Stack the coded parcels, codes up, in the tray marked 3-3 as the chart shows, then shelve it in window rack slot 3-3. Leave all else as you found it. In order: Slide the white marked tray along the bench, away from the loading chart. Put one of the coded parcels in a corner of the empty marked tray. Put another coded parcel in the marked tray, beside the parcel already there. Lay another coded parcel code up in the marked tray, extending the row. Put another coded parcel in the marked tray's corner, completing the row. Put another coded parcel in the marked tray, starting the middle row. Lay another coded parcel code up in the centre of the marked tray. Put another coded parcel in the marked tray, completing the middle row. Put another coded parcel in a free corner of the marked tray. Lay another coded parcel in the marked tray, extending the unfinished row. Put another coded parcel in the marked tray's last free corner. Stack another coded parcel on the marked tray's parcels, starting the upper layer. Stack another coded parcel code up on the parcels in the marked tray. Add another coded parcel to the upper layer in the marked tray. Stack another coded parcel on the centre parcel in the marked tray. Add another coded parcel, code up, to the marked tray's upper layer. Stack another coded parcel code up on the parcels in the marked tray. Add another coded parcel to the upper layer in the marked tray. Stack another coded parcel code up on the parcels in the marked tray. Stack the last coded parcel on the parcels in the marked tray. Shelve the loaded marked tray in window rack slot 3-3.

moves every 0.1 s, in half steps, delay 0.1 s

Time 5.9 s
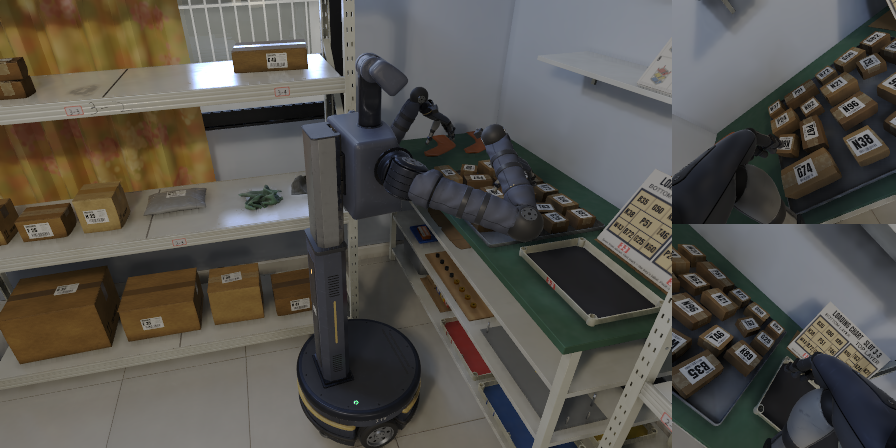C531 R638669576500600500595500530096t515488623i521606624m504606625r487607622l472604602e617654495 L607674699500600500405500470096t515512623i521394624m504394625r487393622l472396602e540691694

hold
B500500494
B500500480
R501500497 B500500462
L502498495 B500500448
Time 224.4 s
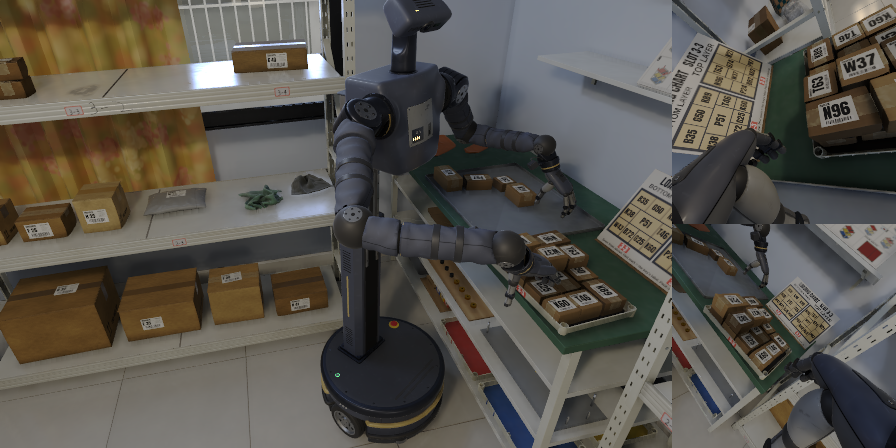C531 R605672451511599508583486554096t515488623i521606624m504606625r487607622l472604602e505626453 L683697594491599515428484567082t515501624i521405626m504405625r488404621l473407608e618650665

L499506608498470497500
L499508608500470496500
L499508608500468496500
L501508607497468495500
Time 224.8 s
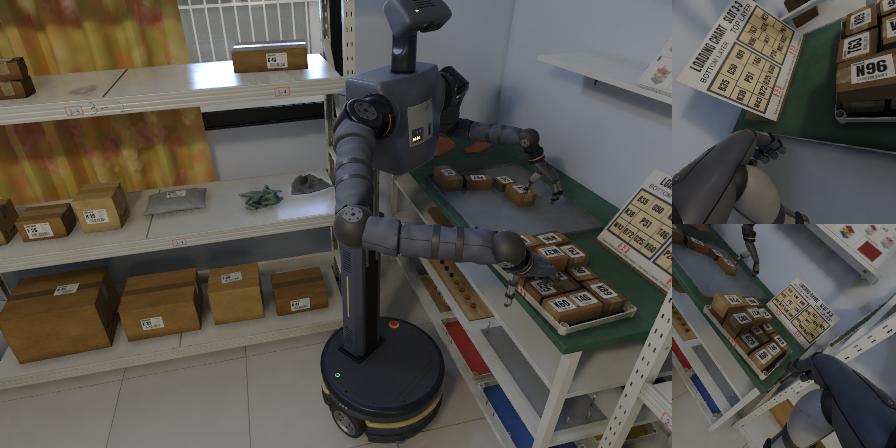C531 R605672451511599508583486554096t515488623i521606624m504606625r487607622l472604602e505626453 L683699618491599511413487548082t515501624i521405626m504405625r488404621l473407608e602648673

L501510607497470495500
L499512608500470496500
L499512608500470496500
L501512607497470495500
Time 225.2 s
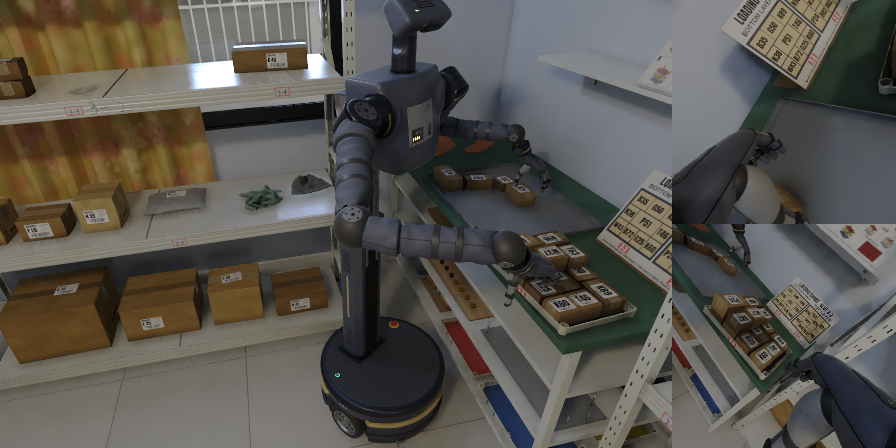C531 R605672451511599508583486554096t515488623i521606624m504606625r487607622l472604602e505626453 L683701643493600507404492526082t515501624i521405626m504405625r488404621l473407608e589647676

L499512608497470495500
L499512608498470497500
L500514606500470496500
L500518606499470494500
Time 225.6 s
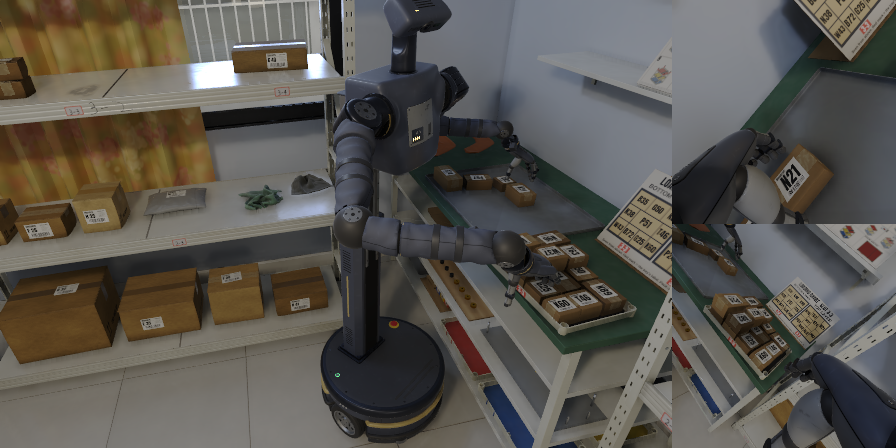C531 R605672451511599508583486554096t515488623i521606624m504606625r487607622l472604602e505626453 L683704667496600503400496504082t515501624i521405626m504405625r488404621l473407608e582647676

L500520606497470495500
L499520599498472497500
L498518591498474497500
L501514571500480496500
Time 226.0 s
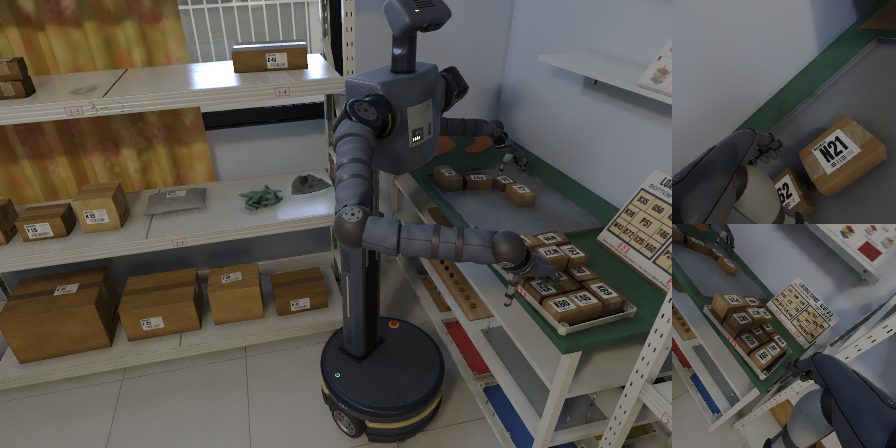C531 R605672451511599508583486554096t515488623i521606624m504606625r487607622l472604602e505626453 L683708686498600500401498484082t515501624i521405626m504405625r488404621l473407608e581647675

L502512547501486497500
L501506522
L498500505
hold
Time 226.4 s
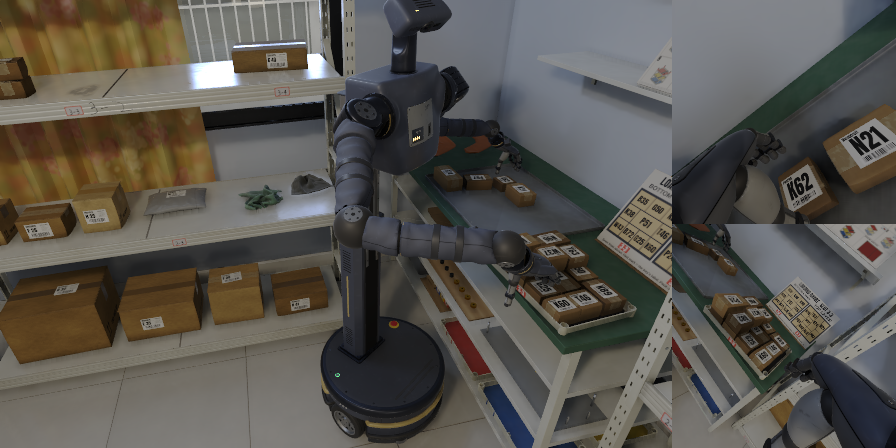C531 R605672451511599508583486554096t515488623i521606624m504606625r487607622l472604602e505626453 L683710695500600500403500476082t515501624i521405626m504405625r488404621l473407608e582647675

hold
L502520499
L503540501
L503546501
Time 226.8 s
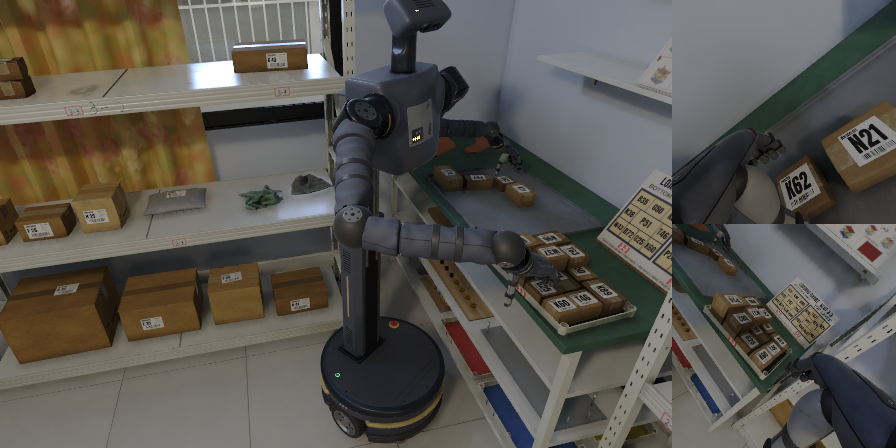C531 R605672451511599508583486554096t515488623i521606624m504606625r487607622l472604602e505626453 L683714695500600500403500476082t515501624i521405626m504405625r488404621l473407608e583649674

L502546499
L500542500500498500500
L500534500
L500522500
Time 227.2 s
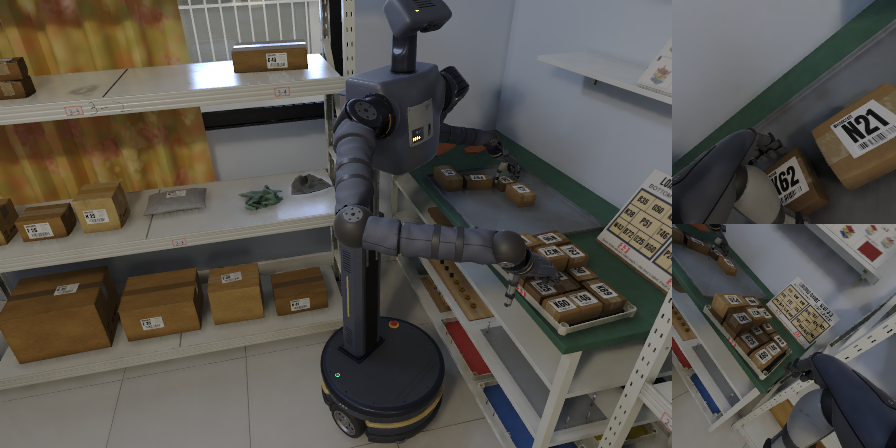C531 R605672451511599508583486554096t515488623i521606624m504606625r487607622l472604602e505626453 L683723695500600500403500475082t515501624i521405626m504405625r488404621l473407608e586652671

L500510500
L500504500
hold
hold
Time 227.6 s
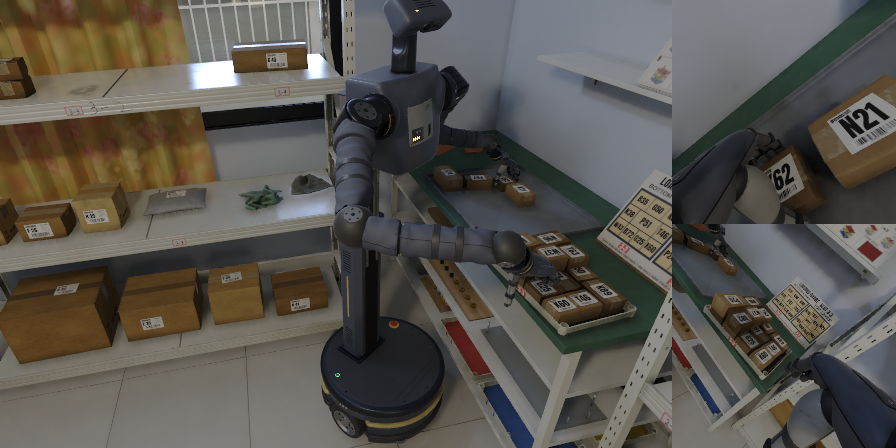C531 R605672451511599508583486554096t515488623i521606624m504606625r487607622l472604602e505626453 L683725695500600500403500475082t515501624i521405626m504405625r488404621l473407608e586652671

Lt500496500i500503500m500504500r500504500l500505501
Li500504500m500505500r500505500l500506501
Lt500496500i500504500m500505500r500505500l500506501
Lt500501500i500504500m500505500r500505500l499497499
Li500504500m500505500r500505500
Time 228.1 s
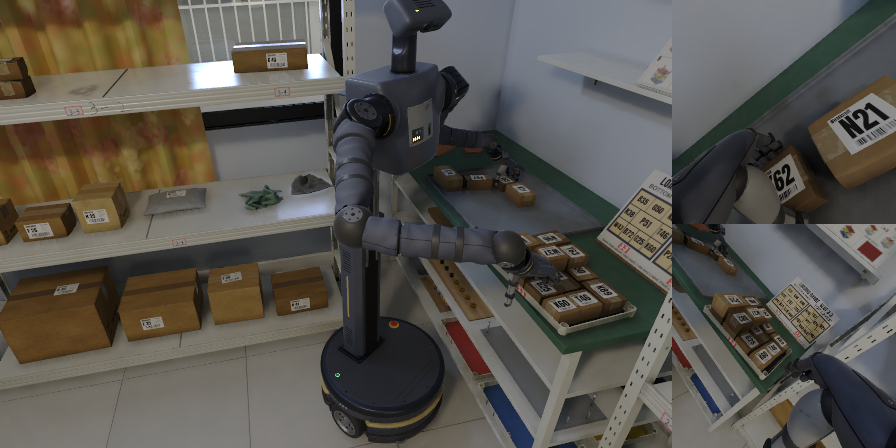C531 R605672451511599508583486554096t515488623i521606624m504606625r487607622l472604602e505626453 L683725695500600500403500475075t516499624i521409626m504410625r488409621l473415610e587652671

Li500504500m500505500r500505500
Li500504500m500505500r500505500
Li500504500m500499500r500505500
Li500504500r500505500
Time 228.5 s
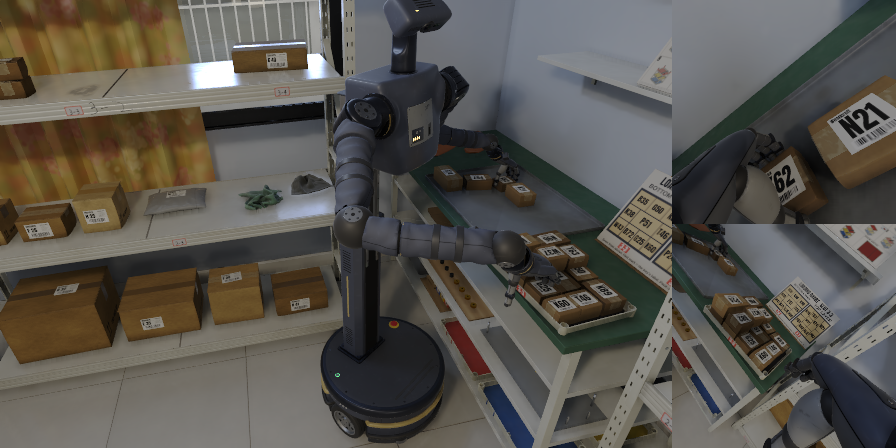C531 R605672451511599508583486554096t515488623i521606624m504606625r487607622l472604602e505626453 L683725695500600500403500475072t516502624i521414626m504415625r488416621l473413610e587652671

Li500500499m500498500r500499500
Lt500493501i500502500m500503500r500501500
Lt500487501i500504500m500505500
Lt500483501i500507501m500506500
Li500508500
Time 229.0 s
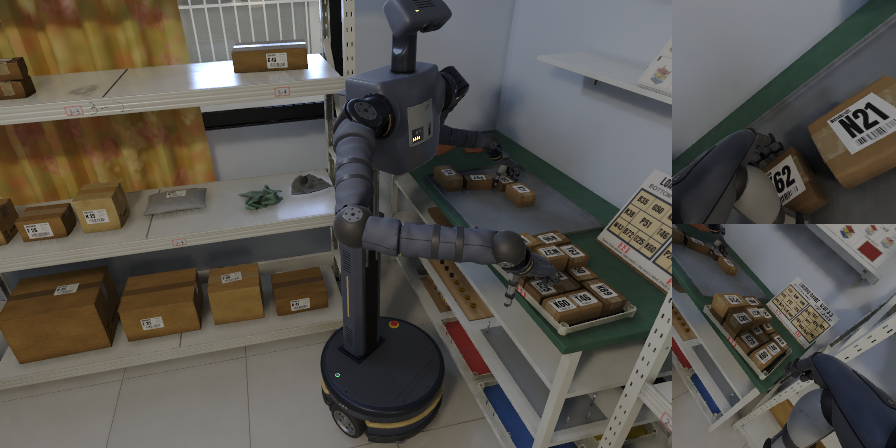C531 R605672451511599508583486554096t515488623i521606624m504606625r487607622l472604602e505626453 L683725695500600500403500475069t516499625i521415626m504415625r488416622l473413610e586652671

Lr500503500
Li500508499
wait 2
L500496500
L500488500
L500468500
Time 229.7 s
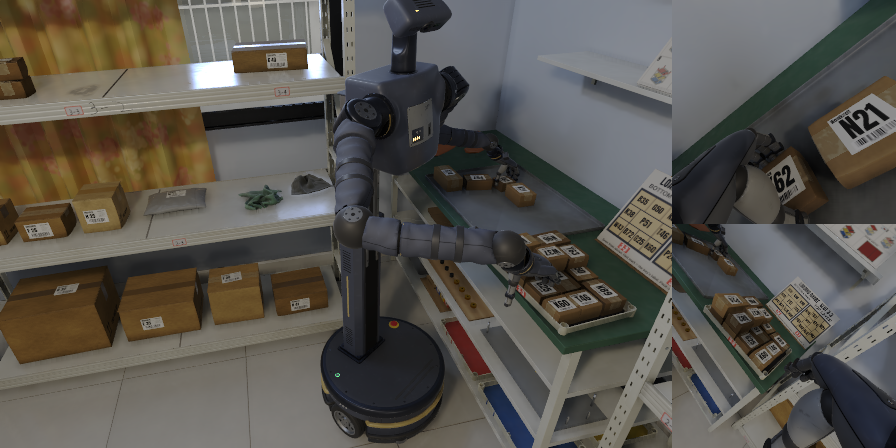C531 R605672451511599508583486554096t515488623i521606624m504606625r487607622l472604602e505626453 L683724695500600500403500475069t516499625i521415625m504416626r487416622l473412610e586652671

L499448498
L498426492500502500500
L494416478500506500500
L490432446500514500500
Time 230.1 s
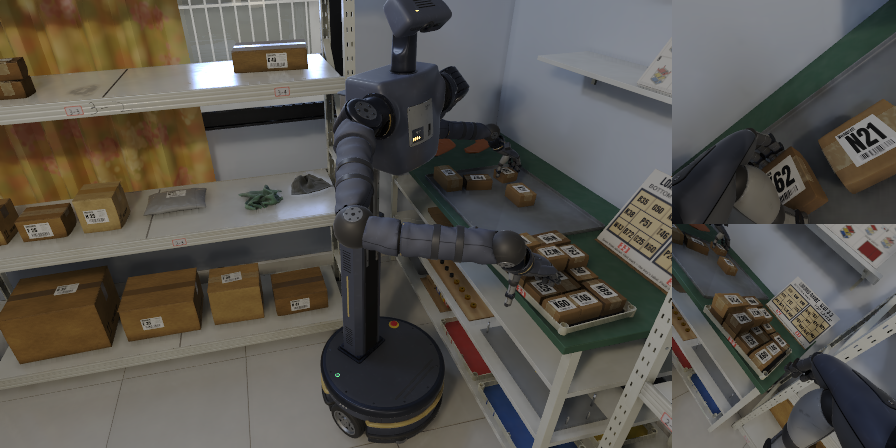C531 R605672451511599508583486554096t515488623i521606624m504606625r487607622l472604602e505626453 L683709693500600500403500477069t516499625i521415625m504416626r487416622l473412610e582647675

L484456415500520500500
L482470400500522500500
L481476398498524501500
L481482398498524501500
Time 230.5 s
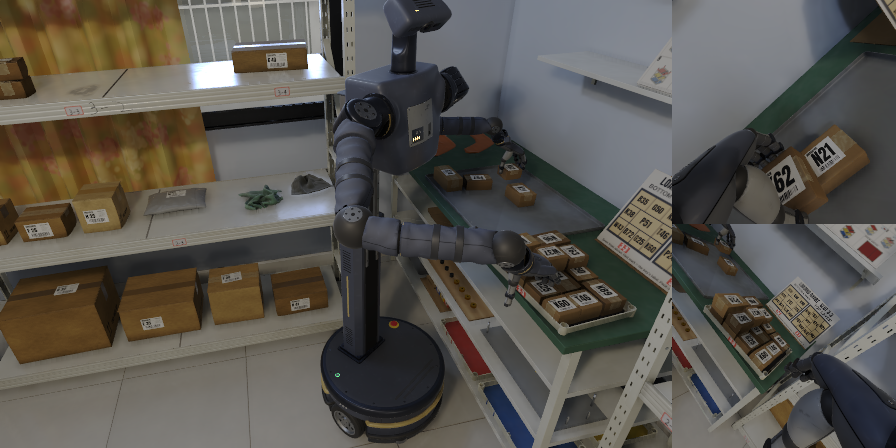C531 R605672451511599508583486554096t515488623i521606624m504606625r487607622l472604602e505626453 L679700672500600501400500494069t516499625i521415625m504416626r487416622l473412610e575647674

L480486396498524501500
L482486395500526500500
L482484395500526500500t498486500
L480486396498524501500
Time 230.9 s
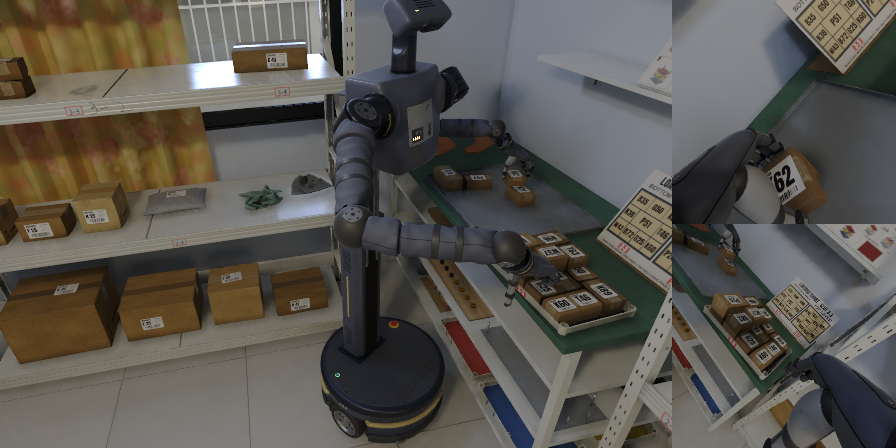C531 R605672451511599508583486554096t515488623i521606624m504606625r487607622l472604602e505626453 L675697649500600501401500513069t516499625i521415625m504416626r487416622l473412609e574648673

L481486398498524501500
L483486397498524501500
L482488395500524500500
L482488395500524500500t501485500
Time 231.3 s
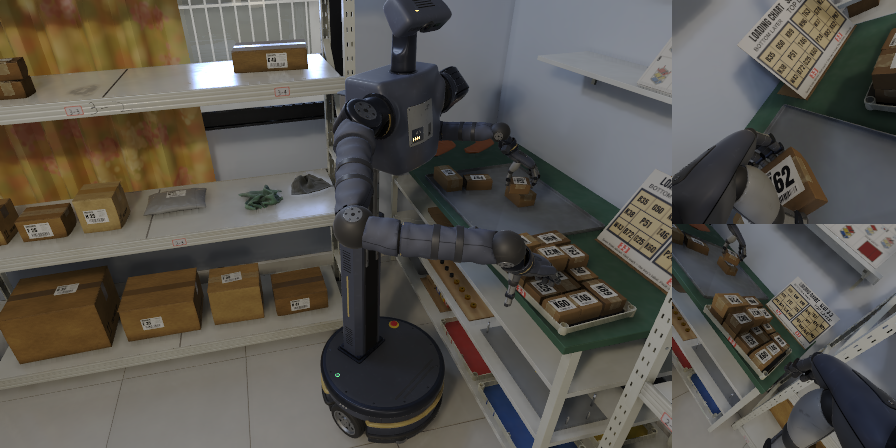C531 R605672451511599508583486554096t515488623i521606624m504606625r487607622l472604602e505626453 L671694626500600501405500531069t515499624i521416625m504416626r487416622l473412609e577651671

L480488396498524501500
L480490396498526501500
L482490395498526501500
L482492395500524500500
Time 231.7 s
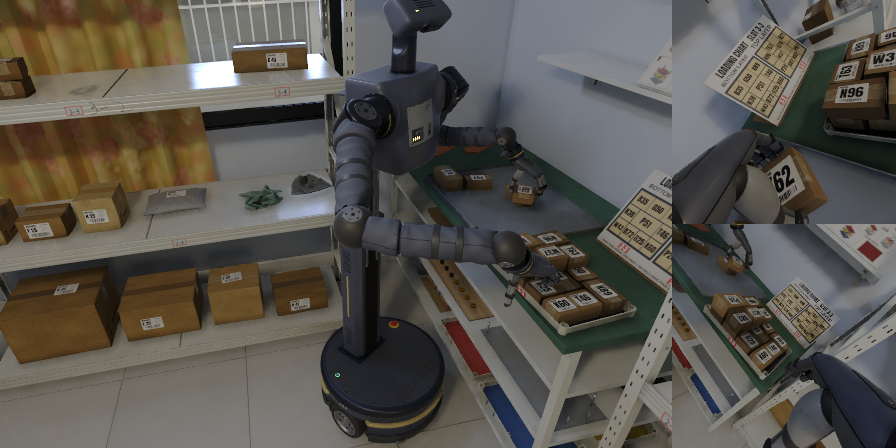C531 R605672451511599508583486554096t515488623i521606624m504606625r487607622l472604602e505626453 L666692602500600500413500549069t515499624i521416625m504416626r487416622l473411609e587656667

L481494398500524500500
L480492396498524501500
L480494396498524501500
L482496395500524500500
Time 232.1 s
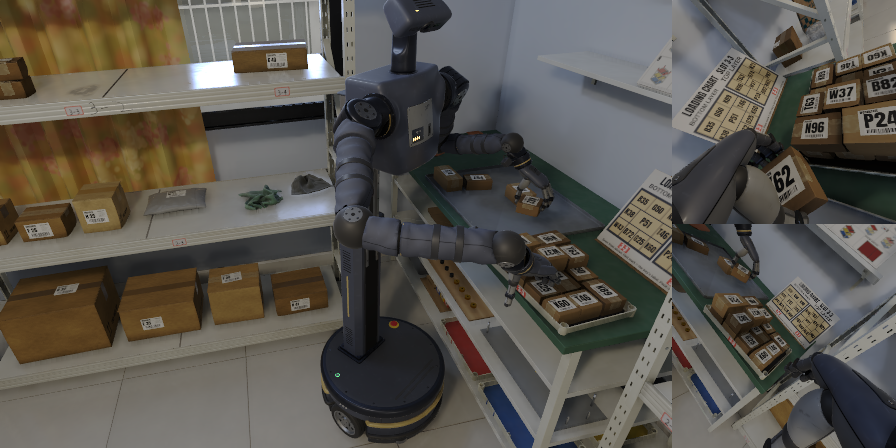C531 R605672451511599508583486554096t515488623i521606624m504606625r487607622l472604602e505626453 L662691579500600501423499564069t515499624i521416625m504416626r487416622l473411609e599662658

L482496395499526498500
L480498396497526499500
L480500396498524501500
L479502395498524501500e538526417
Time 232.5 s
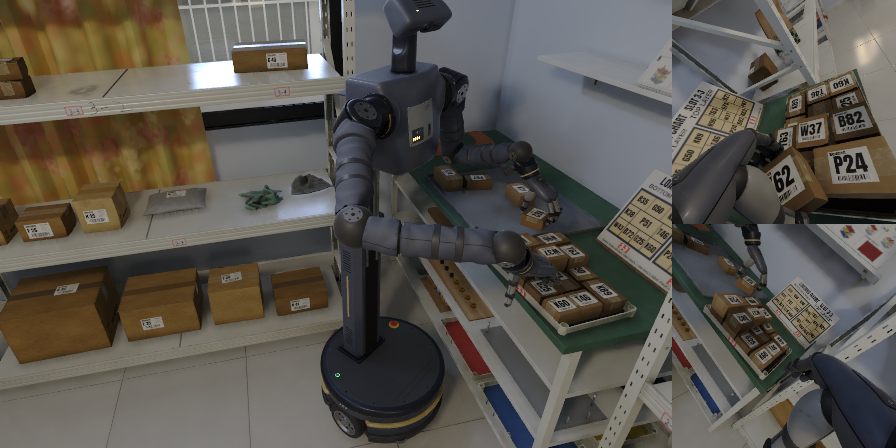C531 R605672451511599508583486554096t515488623i521606624m504606625r487607622l472604602e505626453 L658690556500600501437500578069t515499624i521416625m504416626r487416622l473411609e611668643

L479504395498524501500e532522415
L482506395500524500500e531514416
L483510397500524500500e526508416
L481514398498524501500
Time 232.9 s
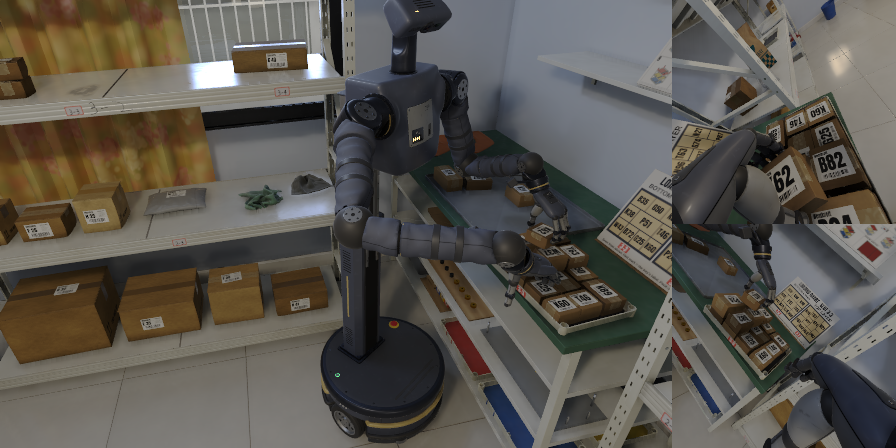C531 R605672451511599508583486554096t515488623i521606624m504606625r487607622l472604602e505626453 L654692535500600501451499587069t515499624i521416625m504416626r487416622l473411609e617671629

L479518399498524501500
L481520405498522501500
L484522415497520499500
L488518433497516499500
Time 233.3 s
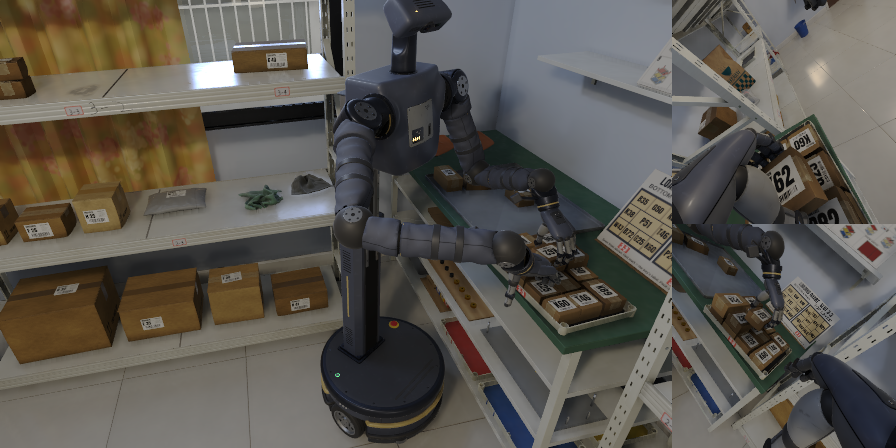C531 R605672451511599508583486554096t515488623i521606624m504606625r487607622l472604602e505626453 L650696513500600501467499594069t515499624i521416625m504416626r487416622l473411609e621671611

L490512455498510501500
L497506479
L500502496499502498500
hold
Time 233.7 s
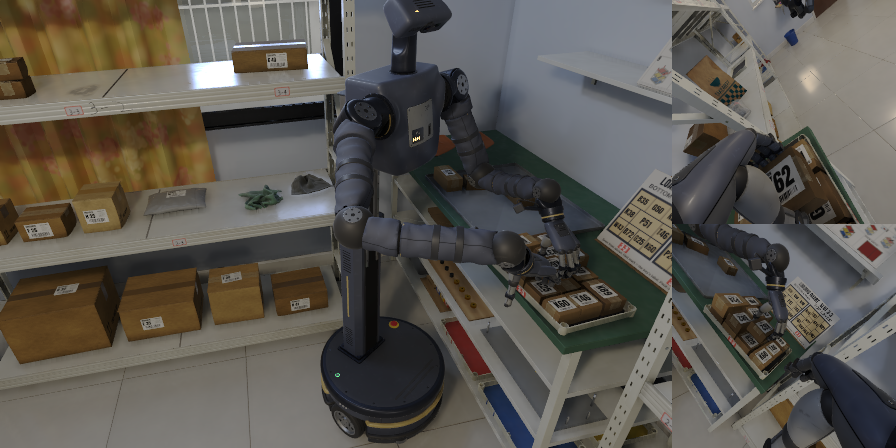C531 R605672451511599508583486554096t515488623i521606624m504606625r487607622l472604602e505626453 L649699505500600501474500596069t515499624i521416625m504416626r487416622l473411609e622670602

hold
L498512501498504501500
L498526501498508501500
L498538501
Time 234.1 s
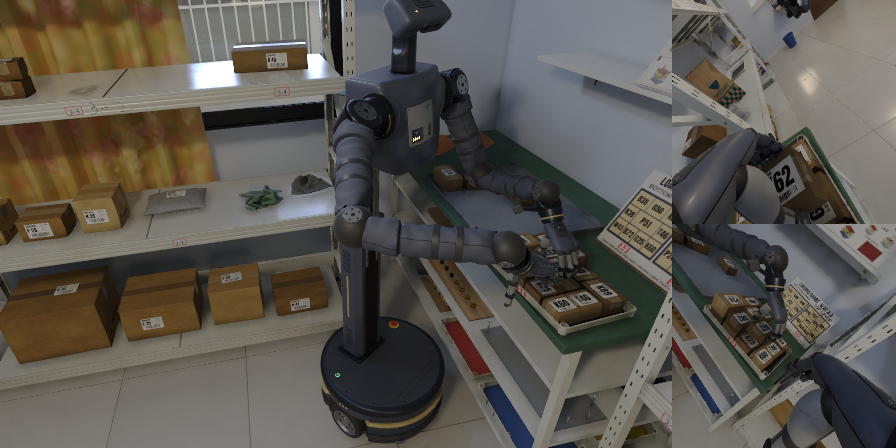C531 R605672451511599508583486554096t515488623i521606624m504606625r487607622l472604602e505626453 L648701505500600500477500597069t515499624i521416625m504416626r487416622l473411609e622670603

L500544500
L500542500
L498536501
L498526501
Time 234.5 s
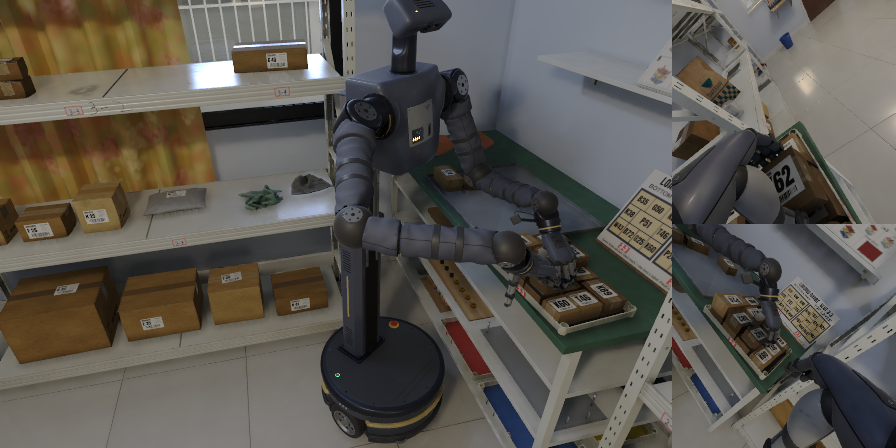C531 R605672451511599508583486554096t515488623i521606624m504606625r487607622l472604602e505626453 L648710505500600500477500597069t515499624i521416625m504416626r487416622l473411609e620671604

L501516502t500489501i499506500
L500508500t500496500i500502500m500501500r500501500l500499500
L500502500t500501500i500499500m500499500r500499500
Lt500502500i500498500m500497500r500497500l500498499
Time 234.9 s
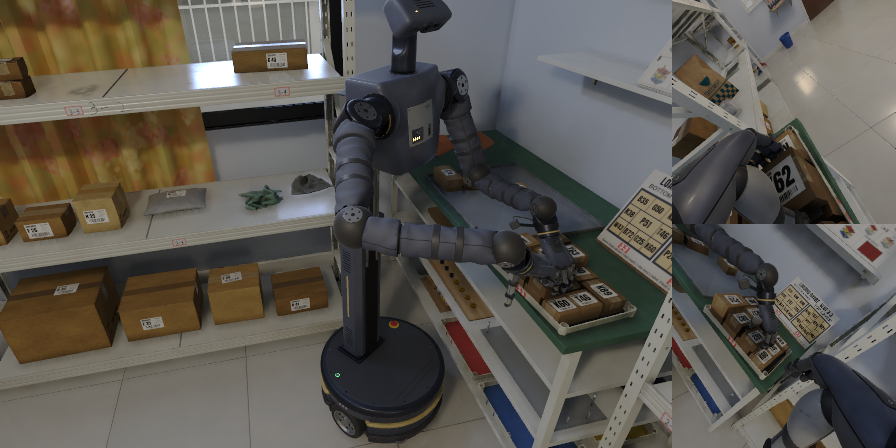C531 R605672451511599508583486554096t515488623i521606624m504606625r487607622l472604602e505626453 L648713505500600500477500597070t516500624i521415625m504415626r487416622l473411609e620671604

Lt500503500i500496500m500496500r500496500l500497499
Lt500503500i500496500m500495500r500495500l500496498
Li500493500m500493500r500492500l500496499
Ll500498499
